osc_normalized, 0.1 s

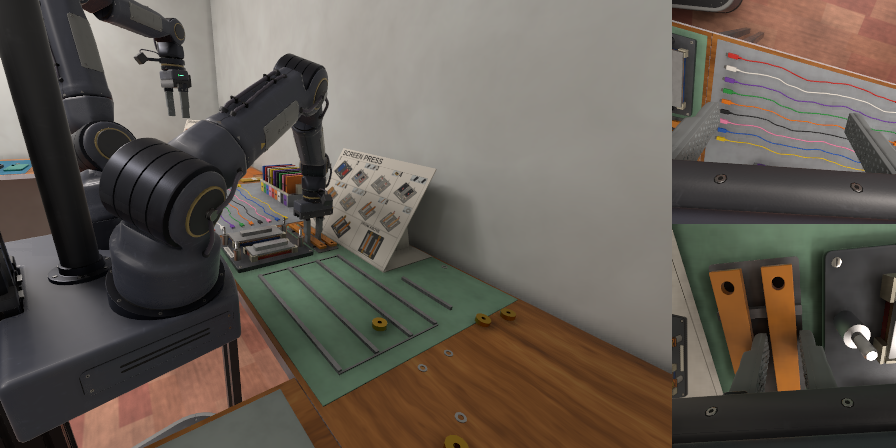R 531 66 23, 0 0 -100, -98 18 0, 27. L 321 482 365, 0 0 -100, 0 100 0, 110. Base. Camera -60 -624 408, 66 66 -35, 72 -69 4

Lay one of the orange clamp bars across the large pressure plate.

[0.000, 0.000, 0.000, 0.000, 0.000, 0.000, 0.68, 0.000, 0.000, 0.000, 0.000, 0.000, 0.000, -1.00, 0.000, 0.000, 0.000]
